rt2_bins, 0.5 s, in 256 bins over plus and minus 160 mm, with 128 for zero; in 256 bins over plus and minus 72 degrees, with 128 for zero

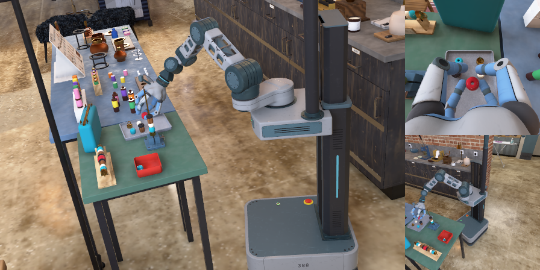R 677 -122 80, 66 26 -71, -21 -84 -50, 41, tips 0 -26 155, 22 0 153, 0 33 157, -33 0 157. Base. Camera 173 1872 1013, 10 -87 -47, -99 -5 -12

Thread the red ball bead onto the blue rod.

0 116 164 214 128 128 125 214 128 128 128 128 128 128 128 128 128 128 128 128 128 128 128
